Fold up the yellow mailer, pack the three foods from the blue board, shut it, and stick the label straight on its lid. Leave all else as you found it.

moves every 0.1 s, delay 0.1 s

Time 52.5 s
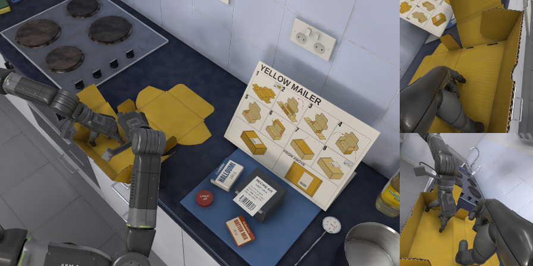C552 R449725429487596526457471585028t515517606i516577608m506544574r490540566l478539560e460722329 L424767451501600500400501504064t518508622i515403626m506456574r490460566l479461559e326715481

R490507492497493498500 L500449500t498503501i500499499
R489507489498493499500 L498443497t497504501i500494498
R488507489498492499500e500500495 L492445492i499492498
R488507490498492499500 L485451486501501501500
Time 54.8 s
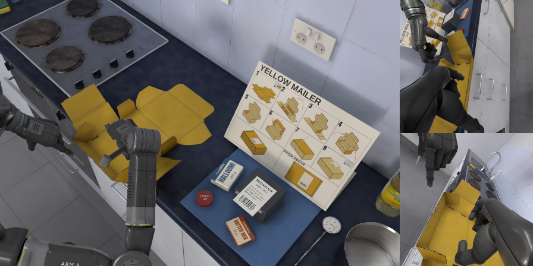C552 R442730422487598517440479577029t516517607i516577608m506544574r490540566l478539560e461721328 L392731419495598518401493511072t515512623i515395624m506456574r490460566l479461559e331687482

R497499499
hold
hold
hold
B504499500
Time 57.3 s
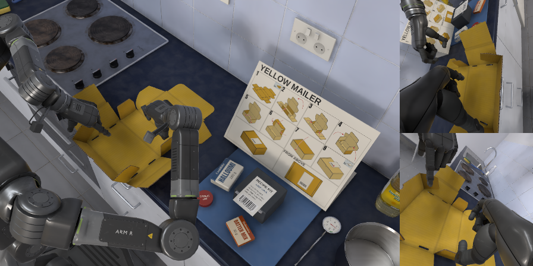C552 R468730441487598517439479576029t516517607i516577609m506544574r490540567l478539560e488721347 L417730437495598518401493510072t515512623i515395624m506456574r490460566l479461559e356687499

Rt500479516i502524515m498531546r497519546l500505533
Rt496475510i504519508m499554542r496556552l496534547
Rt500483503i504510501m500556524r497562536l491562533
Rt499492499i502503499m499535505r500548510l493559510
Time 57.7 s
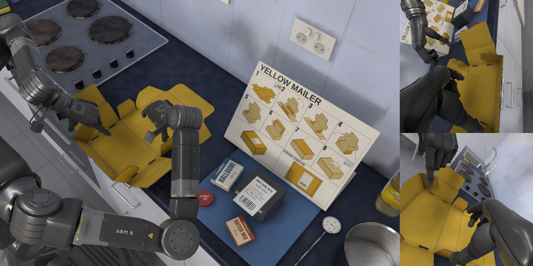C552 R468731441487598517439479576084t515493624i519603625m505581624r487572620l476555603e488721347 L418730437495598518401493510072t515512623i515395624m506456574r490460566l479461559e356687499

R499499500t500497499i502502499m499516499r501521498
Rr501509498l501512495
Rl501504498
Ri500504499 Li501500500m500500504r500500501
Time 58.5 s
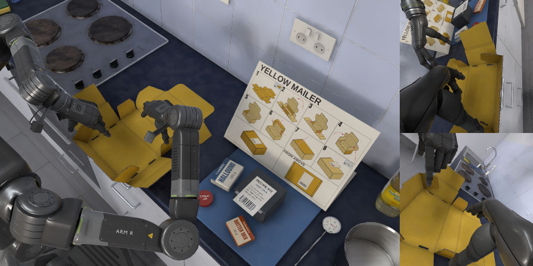C552 R468731441487598517439479576096t515488623i521604625m504606625r488607622l472603603e488721347 L418730437495598518401493510077t515512623i519394624m505446607r489458593l480464576e356687499

Lm500466511r499451517l492440518
Lm500482500r501471500l495459498
Lm500492499l500482493
Lm500494499l501492496
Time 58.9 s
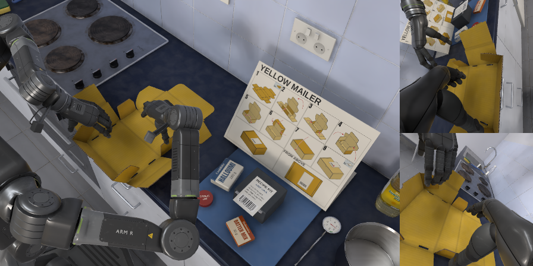C552 R468731441487598517439479576096t515488623i521605625m504606625r488607622l472603603e488721347 L418730437495598518401493510096t515512623i521394624m504398625r487397622l471401605e356687499

Lr500498500
Ll500498499
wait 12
R502499502498499501500t500504501i500499500m500498500r500499500l500499501 L499512497506496500500
R505499505496499502500t500511502i500495501m500494501r500495500l500496502 L500525493513492500500
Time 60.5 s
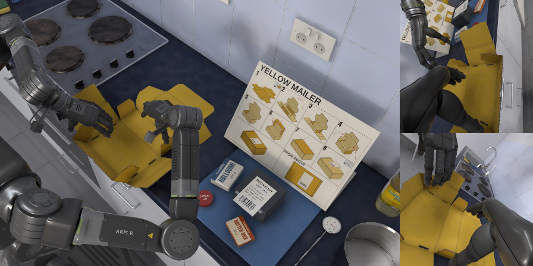C552 R468731441487598517439479576096t515488623i521605625m504606625r488607622l472603603e488721347 L418730437495598518401493510096t515512623i521394624m504394625r487393622l472395602e356687499

R508499507495498503500m500494500 L501533490517490500500
R509498507495498503500m500495500r500496500l500498501 L502534490518489500500
R508498506495498502500t500504500m500495500r500496500 L501534491518489500500
R507498506495498502500t500503500m500495500r500496500 L500535491517490500500e547502464
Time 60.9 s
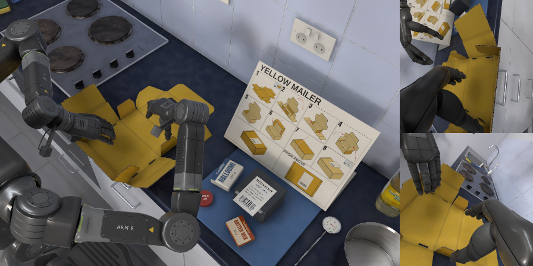C552 R471731443483598511438481576085t515498625i521596627m504600625r488602622l472600605e488720352 L418741435491593535400492496096t515512623i521394624m504394625r487393622l472395602e371687491

R506500506495498502500t500503500i500507498m500495500r500496500l500503498 L499534494511494500500e533498470
R507500507495498502500t500504500i500508498m500495500r500496500 L499534498e518503482
R507502507495498502500t500504500i500508498m500495500r500495500l500504498 L499534500e506517496
R506504507495498502500m500495500r500495500 L498532501e502527498
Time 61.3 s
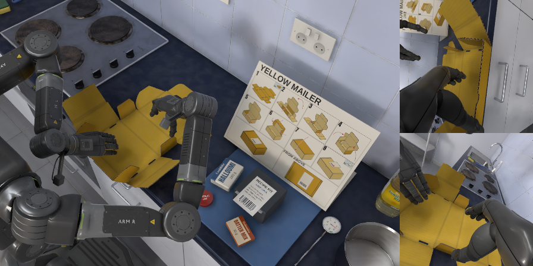C552 R474731444480598505437484576080t515501625i521597627m504595625r488597622l472601604e488718358 L419753433487586549401493486096t515512623i521394624m504394625r487393622l472395602e385688480

R505505506495498503500t500504500m500495500r500495500 L498521500
R504506504495498503500m500495500r500495500
R503508502495498503500t500503500m500495500r500495500
R502509502495498502500t500503500m500495500r500495500
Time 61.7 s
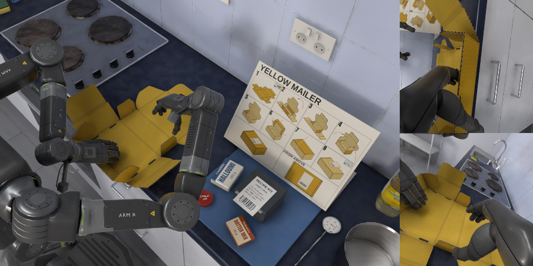C552 R477733447476597497435486575074t515506625i521603625m504588625r488591622l472604602e487718364 L418764433487586549401493486096t515512623i521394624m504394625r487393622l472395602e385696480

R502509502495498502500t500503500m500495500r500495500
R501508503495498502500t500503500m500495500r500495500
R500509502495498502500t500503500m500495500r500495500
R499509502495498502500m500495500r500495500
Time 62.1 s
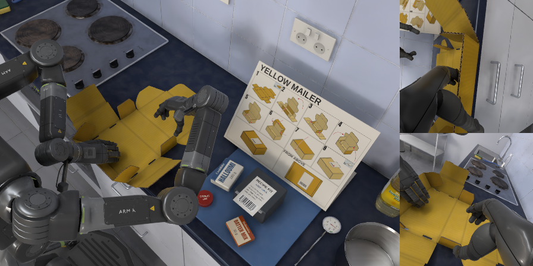C552 R478737447473596489433489574068t515509625i521603625m504582625r488584622l472604602e486718368 L419764433487586549401493486096t515512623i521394624m504394625r487393622l472395602e385696480

R499509501495498502500t500503500m500495500r500495500
R500509501495498503500m500495500r500495500
R499509501495498503500t500503500m500495500r499495500
R499510501495498503500m500495500r499495500
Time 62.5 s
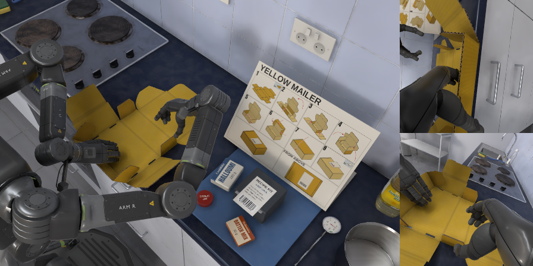C552 R478741448470594482432492573062t515512625i521603625m504576625r488578622l472604602e485718372 L419764433487586548401493486096t515512623i521394624m504394625r487393622l472395602e385696480

R499510501495498502500t500502500m500495500r500495500
R499510501495499502500t500502500m500495500r500495500
R499512501497499501500t500503500m500495500r500495500
R498514500m500495500r500495500
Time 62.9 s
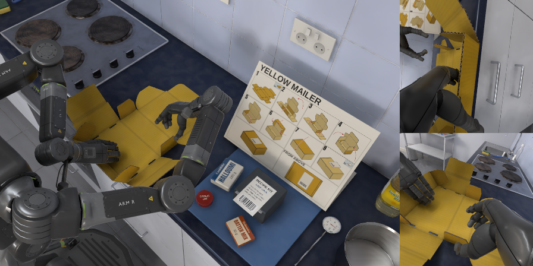C552 R478745448467591475430494572057t515515625i521603625m504570625r488572622l472604602e484718376 L419764433487586548401493486096t515512623i521394624m504394625r487393622l472395602e385696480

R499517499t500502500m500495500r500495500
R499516499t500503500m500495500r500495500
R499516500m500495500r500495500
R498515500t500503500m500495500r500495500
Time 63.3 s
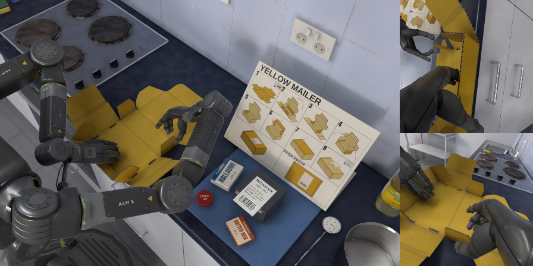C552 R478750448466591474430494571052t515517625i521603625m504564625r488567622l472604602e483721376 L419764433487586548401493486096t515512623i521394624m504394625r487393622l472395602e385696480

R498510500t500503500m500495500r500495500
Rt500503500m500495500r500495500
Rt500503500m500495500r500495500
Rt500504500m500495500r500495500
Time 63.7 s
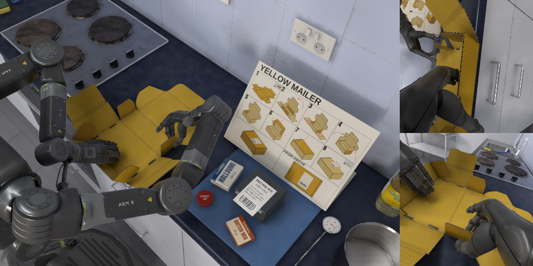C552 R478755448466591474430494571044t515521625i521603625m504557625r488560622l472604602e482723376 L419764433487586548401493486096t515512623i521394624m504394625r487393622l472395602e385696480

R499499500m500495500r500495500
Rt500504500m500496500r500494500
Rt500504500
Rt500504500
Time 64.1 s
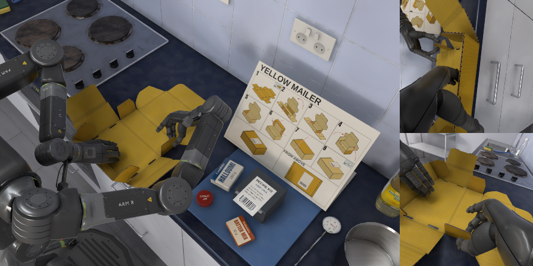C552 R478756448466591474430494571038t515525625i521603625m504552626r488554622l472604602e482723376 L419764433487586548401493486096t515512623i521394624m504394625r487393622l472395602e385696480

Rt500504500
Rt500504500
Rt500504500
Rt499504500
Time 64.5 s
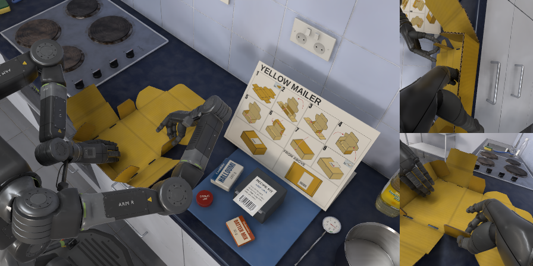C552 R478755448466591474430494571032t516530625i521603625m504550626r488551622l472604602e482722376 L419764433487586548401493486096t515512623i521394624m504394625r487393622l472395602e385696480

Rt499504500
Rt500504500
Rt500505500
Rt501507497i500496501m500497498r500521500
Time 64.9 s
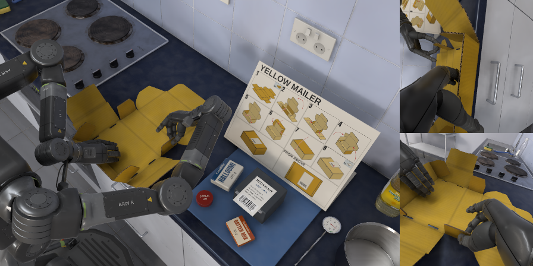C552 R478755448466591474430494571028t515534625i521603625m504551626r488551622l472604602e482722376 L419764433487586548401493486096t515512623i521394624m504394625r487393622l472395602e385696480

Rt502517493i500490503m500494497l500499500
Rt503524488i500486503m501491495l500499501
Rt502522490i500490502m501490495
Rt501517492i500493501m501489494
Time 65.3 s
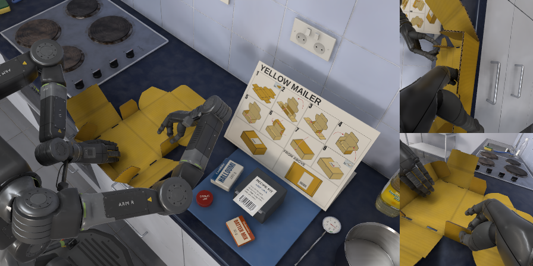C552 R478756448466591474430494571017t516540622i521594628m504552626r488570622l472603603e482722376 L419764433487586548401493486096t515512623i521394624m504394625r487393622l472395602e385696480

Rt500512495m501487493
Rt499508496i500499500m501486492
R499498498499503500500t497504499i500503500m500489494
R500498496499508499500t495503499i499504500m497490495
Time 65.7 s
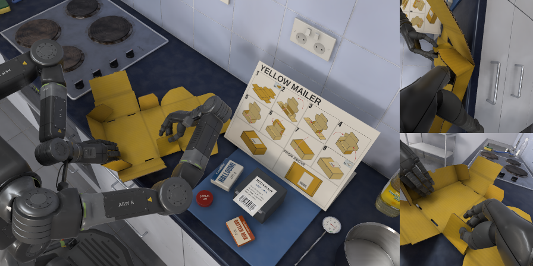C552 R478756448466591474430494571009t520545621i521587629m508552626r488572622l472603603e482722376 L419764433487586548401493486096t515512623i521394624m504394625r487393622l472395602e385696480

R502499494499511499500t496502499i500504499m499489493l500501500
R503499493500512499500t496502499i500503499m499489494
R503498493500512500500i500504499e506502478
R502498493500512500500t497504498i500504499l500498501
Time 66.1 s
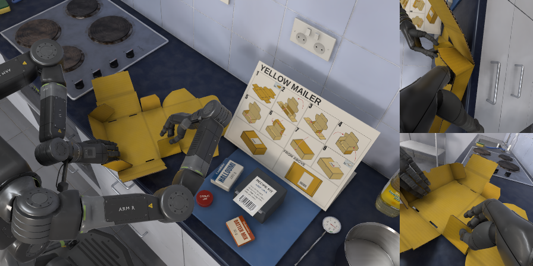C552 R479756446464591477439496579012t518542622i521588629m506551626r488572622l472603603e483724371 L419764433487586548401493486096t515512623i521394624m504394625r487393622l472395602e385696480

R502499494499512500500
R502499494499511499500
R501499495499508499500m501490494l500498501
hold
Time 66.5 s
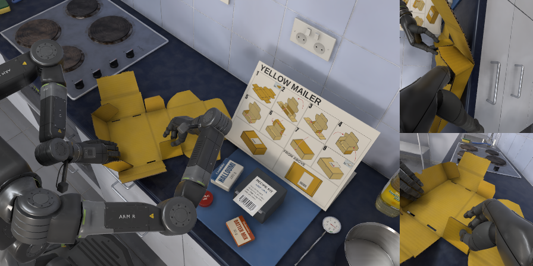C552 R480756444461590482452496588013t517541622i521588629m504550626r488572622l472599605e485725362 L419764433487586548401493486096t515512623i521394624m504394625r487393622l472395602e385696480

Rt498507498i500504499m501489493l500498501
Ri500503500l500498501
Rt497508497
Rt496509497
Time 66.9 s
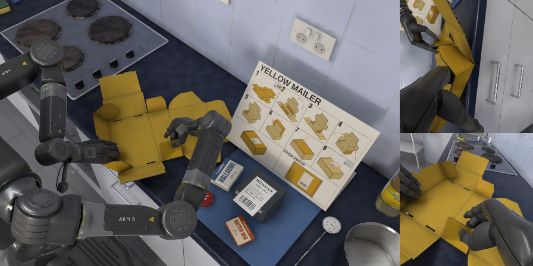C552 R481756443461591483455497589013t518541622i521588629m508550625r488572622l472596606e485725361 L419764433487586548401493486096t515512623i521394624m504394625r487393622l472395602e385696480

R499498500t498505499i499499500m497494497
Rt500499500i500497500m500499500l500501500
Ri500498500m501501500r500501500l500502499
Rt500498500i500501500m501501499r500502500
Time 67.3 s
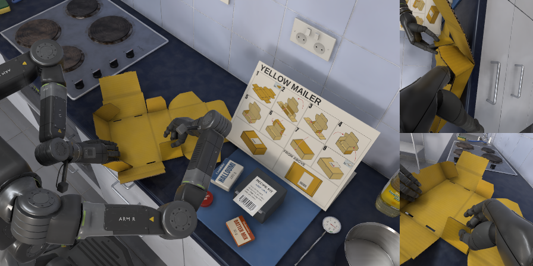C552 R481755443461591483455497589014t518541622i521589628m507551626r488572622l472595607e485725361 L419764433487586548401493486096t515512623i521394624m504394625r487393622l472395602e385696480

Rt499498500i500501500m501502499r500503500l500504498
Rt499496500i499501500m501503499r500504500
Rt498479502i499506499m501515500r500508500l500507497
R499498500500501500500t497469501i498510497m499524500r500509500l500507497
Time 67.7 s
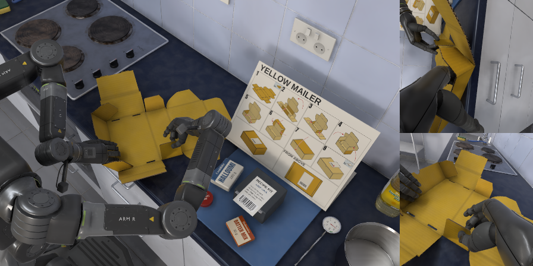C552 R481755443461591483455497589020t518537623i523591628m508552625r488575622l473596606e485725361 L419764433487586548401493486096t515512623i521394624m504394625r487393622l472395602e385696480

Rt498477501i498510497m499527501l499506497
Rt499490500i499507498m498515500l499502499
Ri499505499m499510500l499500500
Rm497505499l500498501
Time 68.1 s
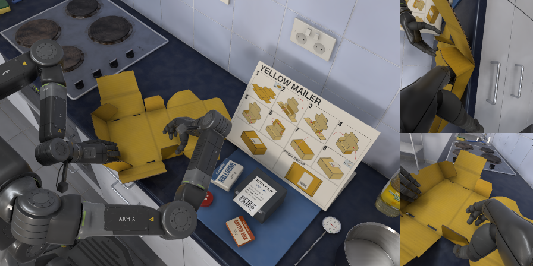C552 R481755443461591484455497589065t516511624i521603625m507578626r488583622l472603603e485725361 L419764433487586548401493486096t515512623i521394624m504394625r487393622l472395602e385696480

Rm497504500l500497502
Rm498501500l501497502
R498499500l500496502
Ri500501500l500496502
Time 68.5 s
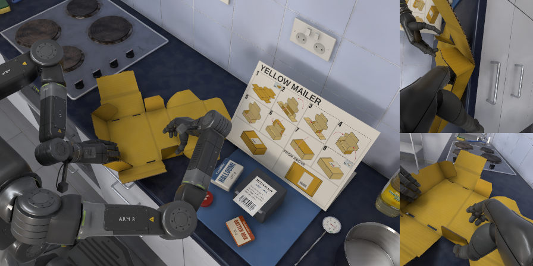C552 R481755443461591484455497589067t516511624i521604625m504583625r488584622l472600605e485725361 L419764433487586548401493486096t515512623i521394624m504394625r487393622l472395602e385696480

Ri500499500l500497502
Ri500498501l500497501
Ri500497501l501497501
Ri500496500l500497501
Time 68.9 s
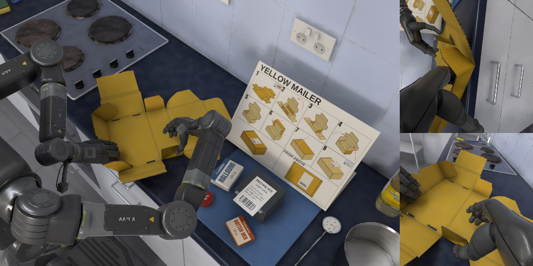C552 R481755443461591484455497589067t516511624i521603625m504583625r488584622l472595607e485725361 L419764433487586548401493486096t515512623i521394624m504394625r487393622l472395602e385696480

Rl500497501
Ri500497500l500496502
Ri500496500l500496502
Ri500495500l500495501
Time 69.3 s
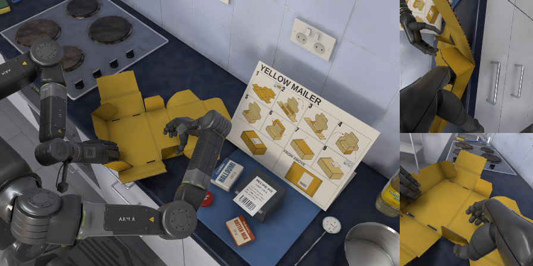C552 R481755443461591484455497589064t516511624i521598625m504583625r488584622l472591608e485725361 L419764433487586548401493486096t515512623i521394624m504394625r487393622l472395602e385696480

Ri500495500l500497500
Ri501496500
Ri501496500l500499500
Ri500496500
Ri500496500
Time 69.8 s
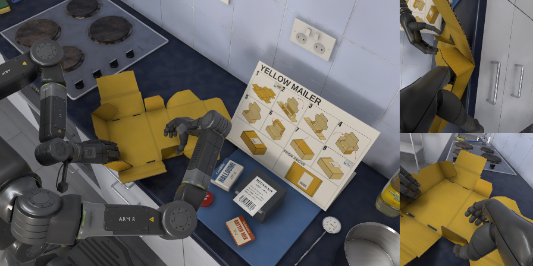C552 R481755443461591484455497589060t516511624i521590625m504583625r488584622l472587609e485725361 L419764433487586548401493486096t515512623i521394624m504394625r487393622l472395602e385696480

Rt499499500i500495500
Ri500495500
Ri500496500
R499499498
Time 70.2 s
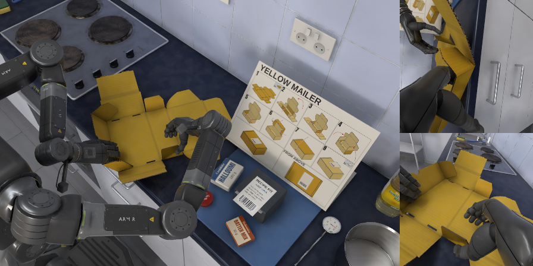C552 R481755443461591484455497589058t515511624i521585625m504583625r488584622l472586609e485725361 L419764433487586548401493486096t515512623i521394624m504394625r487393622l472395602e385696480

R499499497500502500500
R500498495500504500500
R500498495500505500500
R501498495500504500500
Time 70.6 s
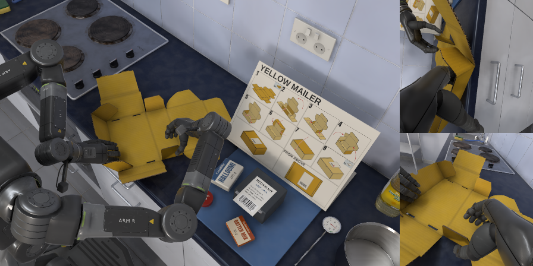C552 R481755442460590485458497591057t515511624i521583625m504583625r488584622l472586609e486725359 L419764433487586548401493486096t515512623i521394624m504394625r487393622l472395602e385696480

R500499495501504500500
R500499495501504500500
R500499494500505500500
R500499495500504500500
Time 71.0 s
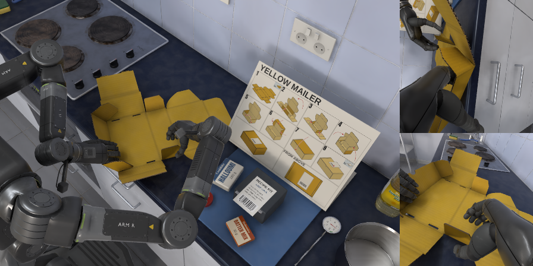C552 R482755440459591488463496593057t515511624i521583625m504583625r488584622l472586609e486726355 L419764433487586548401493486096t515512623i521394624m504394625r487393622l472395602e385696480

R500499495500504499500
R500499495500504500500
R500499495500505500500
R500499496
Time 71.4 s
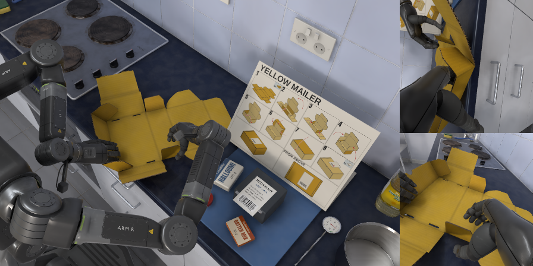C552 R482755439459591490469496595057t515511624i521583625m504583625r488584622l472586609e486726351 L419764433487586548401493486096t515512623i521394624m504394625r487393622l472395602e385696480

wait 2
R498499500
hold
Rt500503500i500497500m500497500r500497500l500498500
R499499501501500500500t500505500i500495500m500495500r500495500l500496500
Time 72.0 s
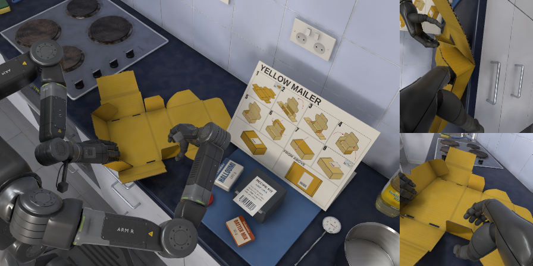C552 R482755438459591491471496596057t515511624i521583625m504583625r488584622l472586609e486726349 L419764433487586548401493486096t515512623i521394624m504394625r487393622l472395602e385696480

R498499503502499500500i500495500m500495500l500496500
R498499504502498501500t500504500i500495500m500495500r500495500l500496500
R498499504502498501500t500504500i500495500m500495500r500495500l500496500
Rt500504500i500495500m500495500r500495500l500496500
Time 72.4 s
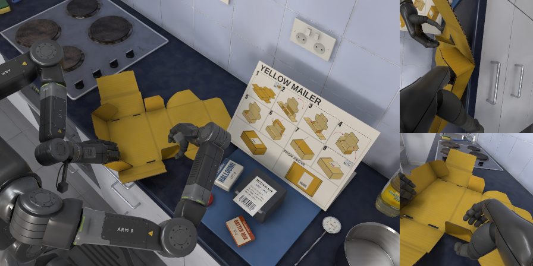C552 R482756439458590492469494595046t515516624i521577626m504577625r488578622l472580609e486726350 L419764433487586548401493486096t515512623i521394624m504394625r487393622l472395602e385696480

Rt500504500i500495500m500495500r500494500l500496500
Rt500504500i500495500m500495500r500494500l500496500
Rt500504500i500495500m500495500r500494500l500496500
Rt500504500i500495500m500495500r500494500l500496500
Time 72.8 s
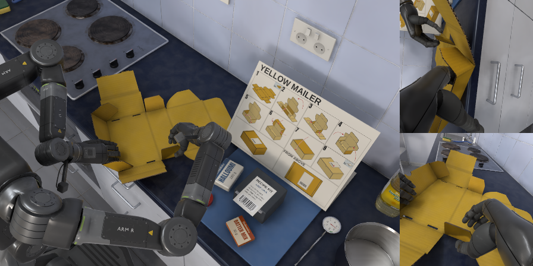C552 R482755439458590493469493595035t515520624i521571626m504570625r488570622l472575609e485727350 L419764433487586548401493486096t515512623i521394624m504394625r487393622l472395602e385696480

Rt500504500i500494500m500495500r500494500l500496500
Rt500505500i500494500m500495500r500494500l500495500
Rt500505500i500494500m500495500r500494500l500495500
Rt500505500i500494500m500495500r500494500l501494500
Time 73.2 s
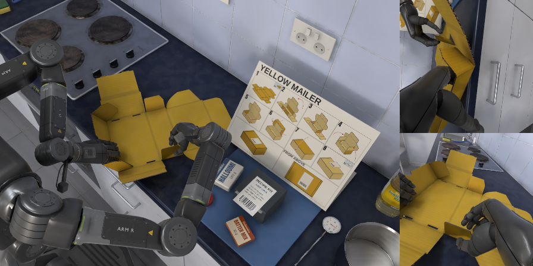C552 R482756439458590493469493595024t515525625i521564626m504564625r488563622l472570609e485727350 L419764433487586548401493486096t515512623i521394624m504394625r487393622l472395602e385696480

Rt500505500i500494500m500495500r500494500l501494500
Rt500505500i500494500m500495500r500494499l500494500
Rt500505500i500494500m500495500r500494499l500494500
Rt500505500i500494500m500495500r500494500l500494500
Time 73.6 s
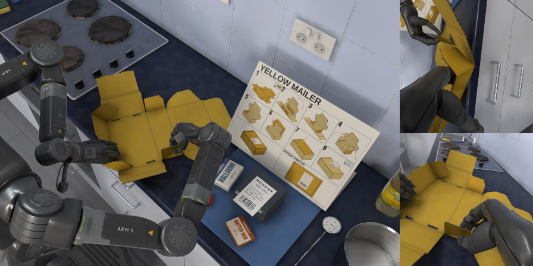C552 R482756439458590493469493595011t515531625i521557626m504558625r488556622l472562609e485727350 L419764433487586548401493486096t515512623i521394624m504394625r487393622l472395602e385696480

Rt500505500i500494500m500495500r500496500l500494500
Rt500505500m500495500l500494500
Rt500506500l500495500
Rt501510497i499494498m500498499r500496499l500493500
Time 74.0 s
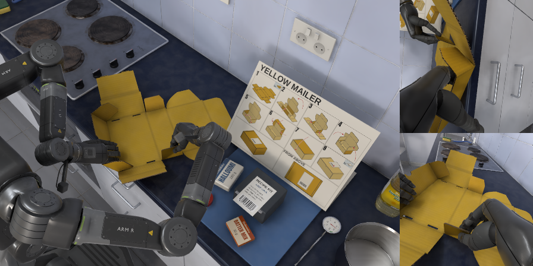C552 R482756439458590493469493595001t515536625i521551626m504552626r488552622l472555610e485727350 L419764433487586548401493486096t515512623i521394624m504394625r487393622l472395602e385696480

Rt502520492i499488495m500496497r500497499
Rt503528486i498484492m500494495r501496498
R499499503500496500500t503527487r501495498 L500499501
R500499508500490500500t502527487i496483492m501493496r501496498 L502499503
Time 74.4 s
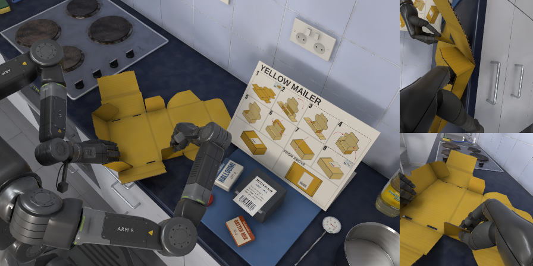C552 R482756439458590492469493595000t517538624i525550625m504551624r488550621l472549610e485727350 L419764433487586548401493486096t515512623i521394624m504394625r487393622l472395602e385696480

R502499515500485500500m501493498r500498499 L506499507500499500500
R503499521500482499500i493483492m501494498r500498499 L508499510
R504499524500481499500i495481492 L510499511500499499500
R504499526500481499500 L511499511500499499500
